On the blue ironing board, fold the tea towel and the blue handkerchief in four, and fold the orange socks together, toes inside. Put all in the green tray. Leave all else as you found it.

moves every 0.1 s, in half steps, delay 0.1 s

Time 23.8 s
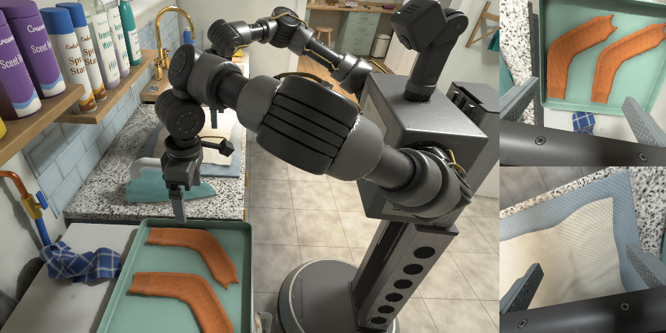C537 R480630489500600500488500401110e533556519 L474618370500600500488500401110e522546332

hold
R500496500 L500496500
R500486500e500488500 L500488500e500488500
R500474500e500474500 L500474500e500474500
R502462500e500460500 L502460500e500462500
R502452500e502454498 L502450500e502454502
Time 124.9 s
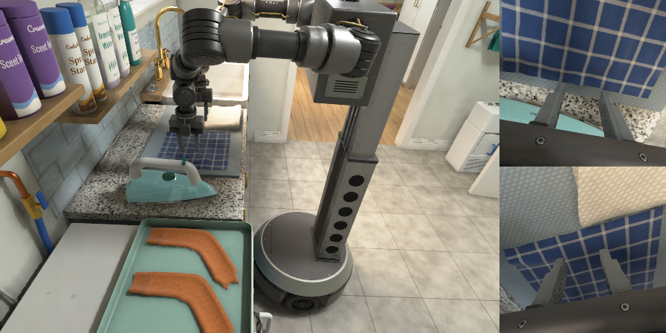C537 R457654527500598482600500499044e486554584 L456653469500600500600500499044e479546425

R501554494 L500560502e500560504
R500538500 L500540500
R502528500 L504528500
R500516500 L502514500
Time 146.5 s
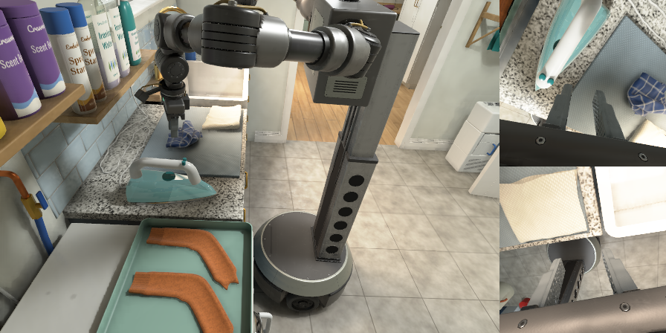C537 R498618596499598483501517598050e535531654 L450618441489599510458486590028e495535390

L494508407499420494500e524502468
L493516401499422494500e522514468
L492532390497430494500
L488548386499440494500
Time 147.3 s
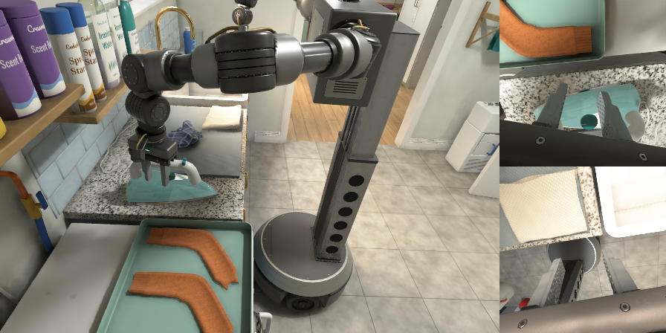C537 R498618596499599483501517598050e536531654 L446633400496600500405496532040e503542379

L487564434
L491544455500502498500
L494522477
hold
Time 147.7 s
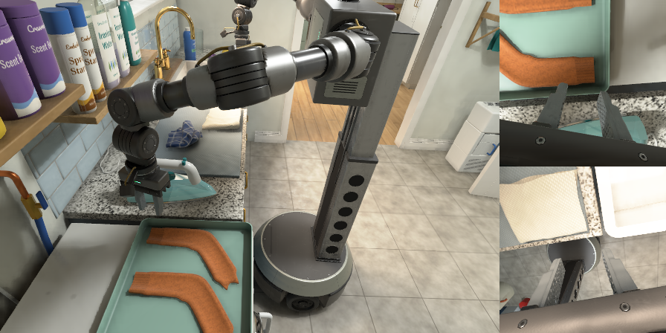C537 R498618596499598483501517598050e535531654 L444645387500600500405500532040e501550381

L500500500
hold
hold
R492502479492520495500 L505478513
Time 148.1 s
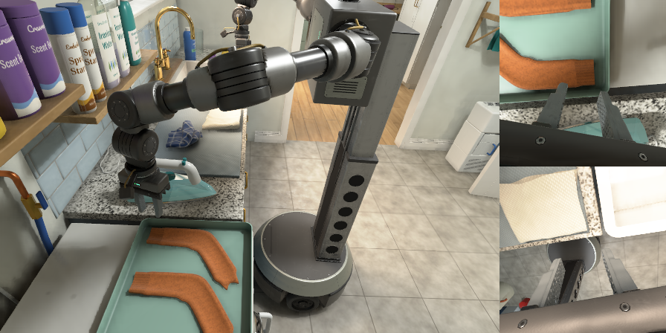C537 R498618596499598483501517598050e535531654 L444645387499600500405499532040e500551381

R484506458485540490500 L511450527500500504500e516462486
R476510439479556486500 L517420546499500508500
R473510431476564483500 L522402559499504510500
R472510427474568479500 L522400577501512510500
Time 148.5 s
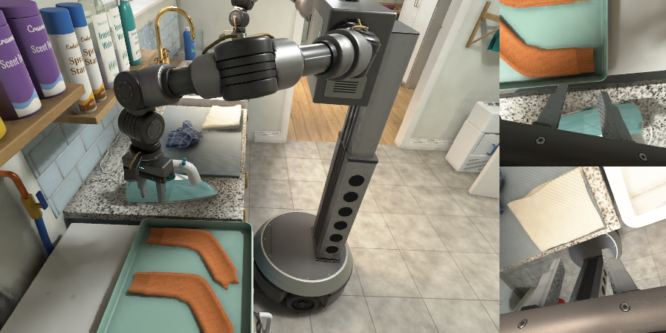C537 R495620587500596473530526592050e532533652 L447634393496600499406496532040e504545378

R470510426472568477500 L518412593499524508500
R468512424473568473500 L510436610497540506500e485446531
R468512424473566469500e471528485 L502460625496554502500e464444554
R470512426473562467500e470530483 L500482631494564499500e452460569
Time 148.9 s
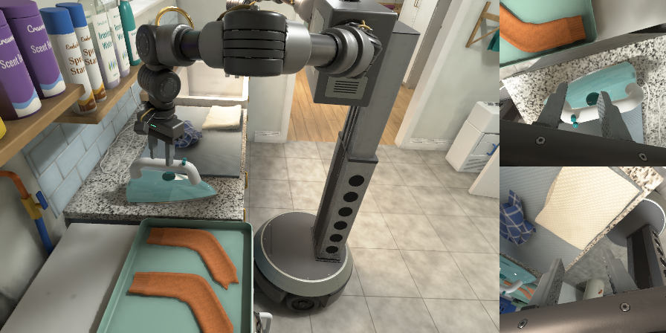C537 R489622572500590456573530561050e526539650 L450618412489599500415491551040e506534378

R470512426472562465500e472536483 L497494635494570499500e445476581
R470512426472560461500 L496504632494570499500
R470510426474558459494 L492508632494566499500
R477508437478548465500 L488514631494558501500
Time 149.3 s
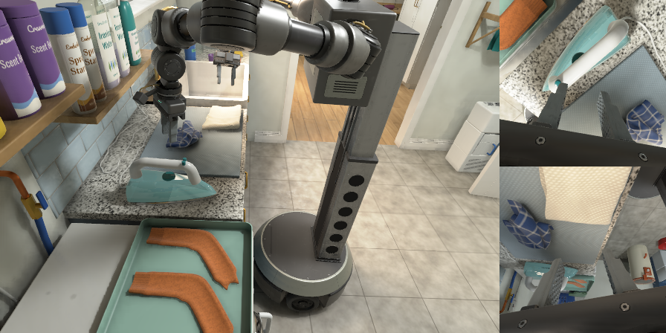C537 R483624557500580440597515520050e520545646 L449617439490599500448495585040e495528394

R483506454483534474500 L482522629496548504500
R490502477490518485500 L478532626497538506500e456510608
L472540624497530508500e460522610
L469546617497522510500e466532611
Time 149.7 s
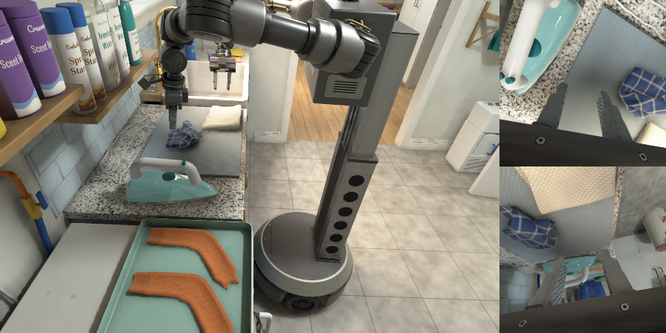C537 R480626549500574433600499499044e516552643 L445623465487599500478497597040e485529415

L467552615499516510500e472540612
L465554615499512510500
L465556615499512510500
L464554613497512510500
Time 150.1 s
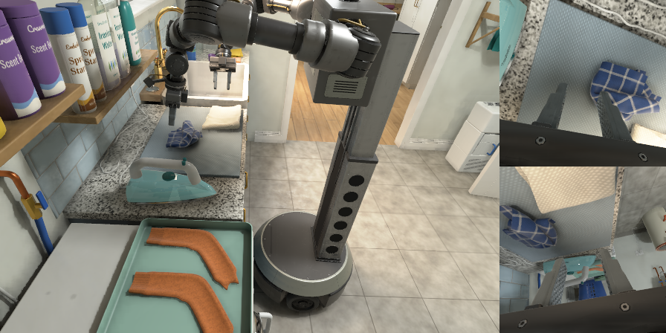C537 R480625549500574433600499499044e516552643 L438633489481598500490498599040e479537438

L464554613497512510500
L466548605499512510500
L472544591499510510496
L479530564499506508500
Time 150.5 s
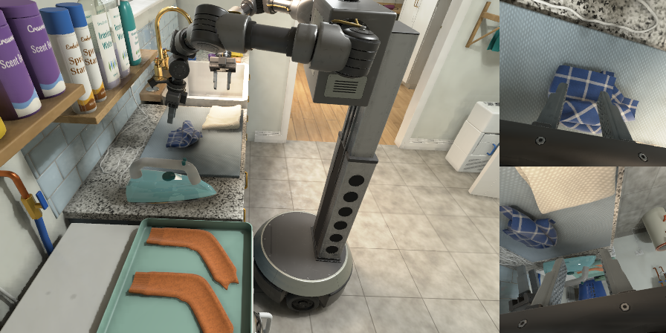C537 R480626550500574433600499499044e516552643 L431644511476597500499500600040e479548463

L486518541499504506500
L490508517
hold
hold
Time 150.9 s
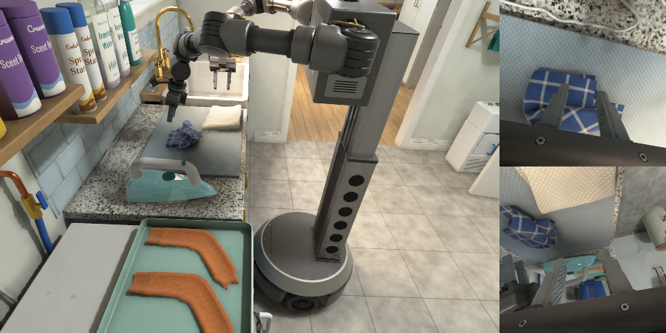C537 R480626549500574433600499499044e516552643 L429647519473596500501500600036e483554475

hold
hold
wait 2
L500522500
L500546500
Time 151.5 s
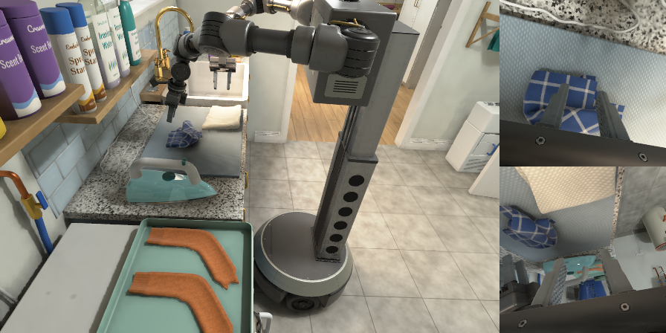C537 R480626549500574433600499499044e516552643 L429647519473596500501500600036e483554475

L502568500500500502500
L500572500
L500562500e511562511
L500546500e511554507
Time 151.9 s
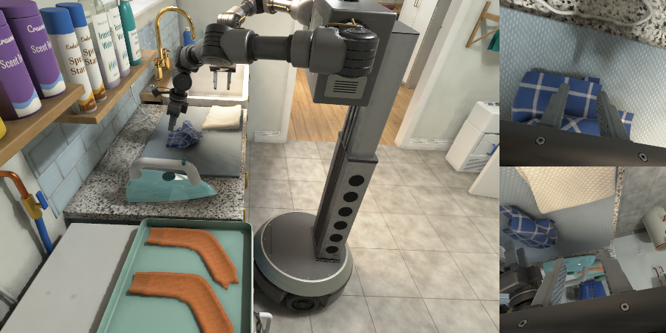C537 R480626549500574433600499499044e516552643 L429659519472596500501500600036e484564477

L502532500
L500524500
L500514500
hold
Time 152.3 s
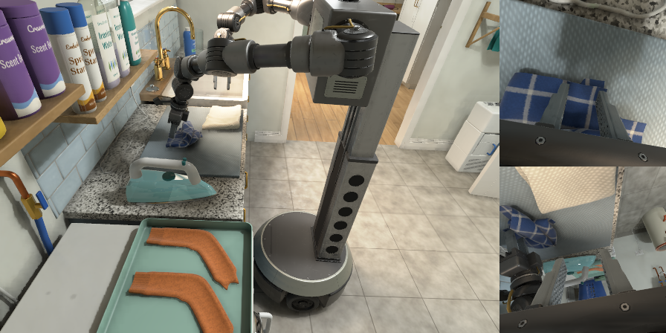C537 R480625549500574433600499499044e516552643 L429667519472596500501500600036e486572479

hold
hold
L500506498500500500490
L500506498498500500490
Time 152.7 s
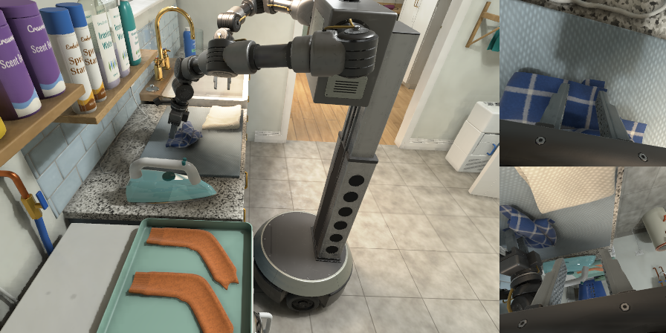C537 R480625549500574433600500499044e516552643 L429667519472596500501500600036e486572479

L500506500498500498490
L502506498498500498490
L500506496500500500490
L500506496500500500490
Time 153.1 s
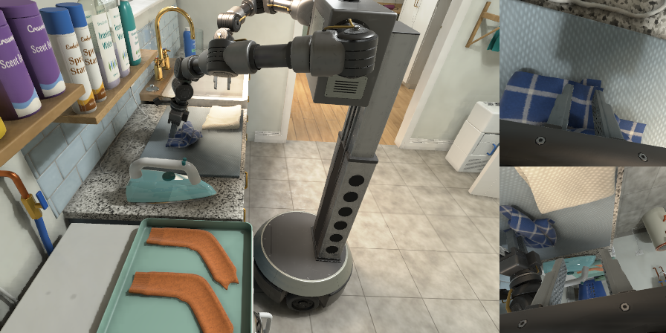C537 R480625549500574433600500499044e516552643 L429667519472596500501500600026e486572479

L500506496498500500490
L502506496498500500492
L502506498498500500494
hold
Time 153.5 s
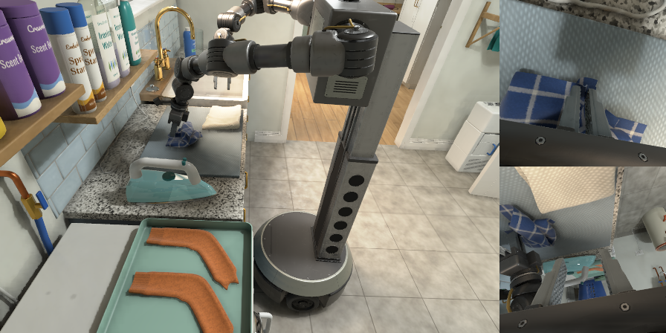C537 R480625549500574433600500499044e516552643 L429667519472596501501500600008e486572479

hold
hold
hold
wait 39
L507482493500500496500
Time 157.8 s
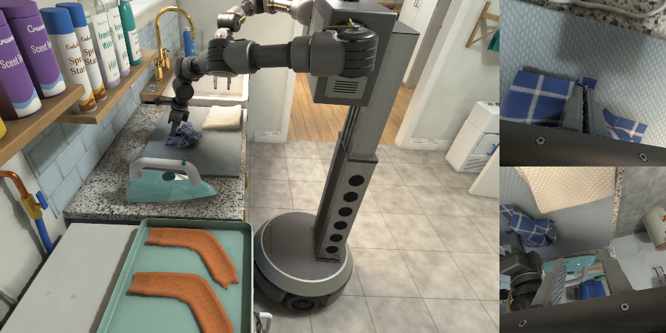C537 R480625549500574433600500499044e516552643 L429667519471596500501500600003e486572479

L513458487501500492500
L516434484501500492495
L522424480499500490500
L524418481499500490500
